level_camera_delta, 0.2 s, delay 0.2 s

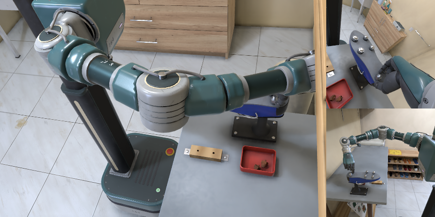R 199 693 539, 1 100 0, -24 1 97, 14, tips 15 27 124, 15 68 125, 6 44 67, -10 42 59, -22 41 54. Base. Camera 896, -12 78 61, 99 16 0

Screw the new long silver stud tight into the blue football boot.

R498500501499394501501t500500500i500500499m500501504r500497504l501499505 B500500500
